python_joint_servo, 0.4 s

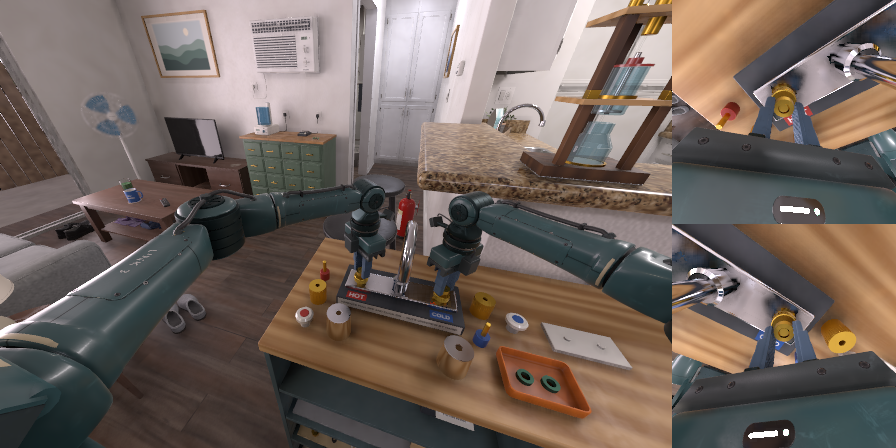R joints 87 15 -91 60 89 -87 0, 580 -89 78, 0 1 -100, 71 -70 -1, 25. L joints 87 18 -91 63 89 -87 0, 577 111 79, 0 0 -100, -70 -71 0, 26. Torso joints 323. Base. Camera 115 28 494, 81 27 -51, 32 -95 0
right.servo_j([1.522, 0.260, -1.592, 1.048, 1.552, -1.511, -0.008])
right.gripper.move(0.025)
left.servo_j([1.523, 0.321, -1.592, 1.099, 1.551, -1.517, 0.000])
left.gripper.move(0.026)
torso.move(0.323)
base.move(0.000, 0.000, 0.000)

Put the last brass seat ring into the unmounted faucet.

right.servo_j([1.507, 0.255, -1.594, 1.037, 1.543, -1.497, -0.013])
right.gripper.move(0.000)
left.servo_j([1.507, 0.321, -1.594, 1.099, 1.541, -1.502, 0.001])
left.gripper.move(0.000)
